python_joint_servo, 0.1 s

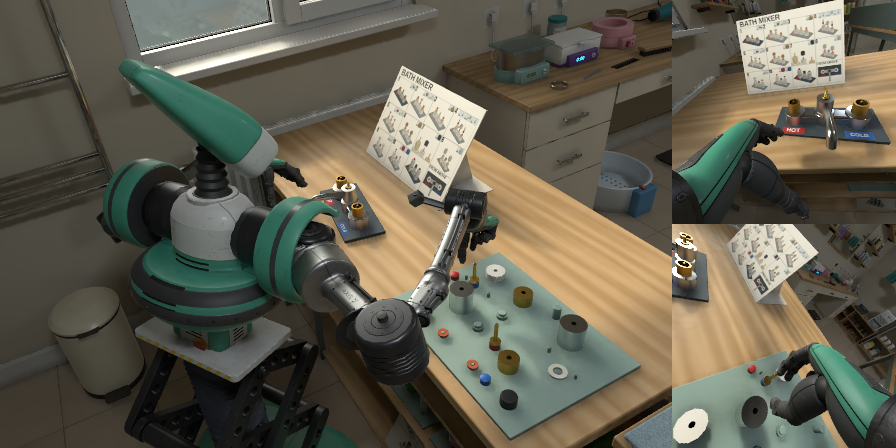R joints 94 128 -72 134 102 -57 4, 349 -424 149, 0 4 -100, 100 7 0, 32, tips 15 23 124, 23 70 126, 6 71 125, -10 40 66, -22 39 60. L joints 27 54 -13 127 65 -67 36, 482 149 74, -6 -46 -89, -97 23 -5, 96, tips 15 12 123, 21 -106 124, 4 -106 125, -13 -107 122, -28 -104 102. Torso joints 170. Base. Camera -574 -740 927, 67 47 -58, 51 -85 -10
right.servo_j([1.643, 2.234, -1.258, 2.343, 1.772, -0.996, 0.072])
right.gripper.move(0.032)
right.move_thumb(0.015, 0.023, 0.124)
right.move_index(0.023, 0.070, 0.126)
right.move_middle(0.006, 0.071, 0.125)
right.move_ring(-0.010, 0.040, 0.066)
right.move_little(-0.022, 0.039, 0.060)
left.servo_j([0.476, 0.934, -0.223, 2.218, 1.142, -1.162, 0.620])
left.gripper.move(0.096)
left.move_thumb(0.015, 0.012, 0.123)
left.move_index(0.021, -0.106, 0.124)
left.move_middle(0.004, -0.106, 0.125)
left.move_ring(-0.013, -0.107, 0.122)
left.move_little(-0.028, -0.104, 0.102)
torso.move(0.170)
base.move(0.000, 0.000, 0.000)

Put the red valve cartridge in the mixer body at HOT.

right.servo_j([1.716, 2.368, -1.332, 2.291, 1.863, -1.047, -0.170])
right.move_little(-0.021, 0.039, 0.059)
left.servo_j([0.475, 0.933, -0.225, 2.217, 1.139, -1.161, 0.620])
